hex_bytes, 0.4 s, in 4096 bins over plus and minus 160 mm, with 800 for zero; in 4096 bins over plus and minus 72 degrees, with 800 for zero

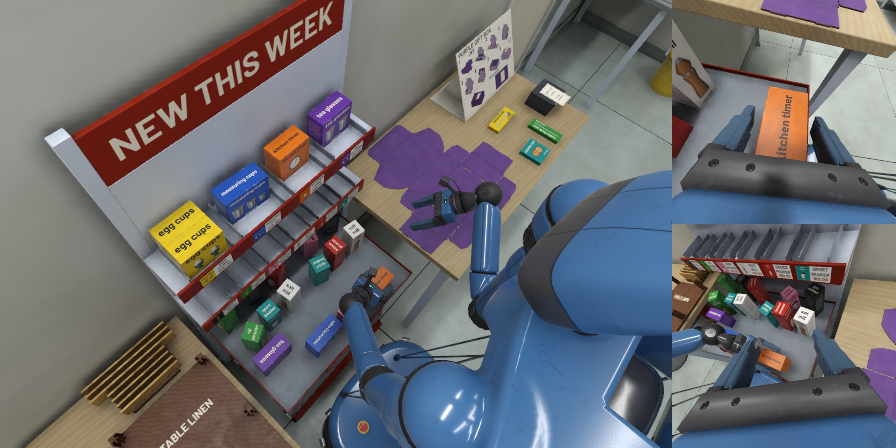R 322 1112 652, -76 65 5, 18 15 97, 79. L 248 1388 543, 52 61 60, 75 0 -66, 79. Base. Camera 2160, 6 87 48, 100 -7 0

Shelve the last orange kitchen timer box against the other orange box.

80080080080080080029B7D37F886E800800800658800800800
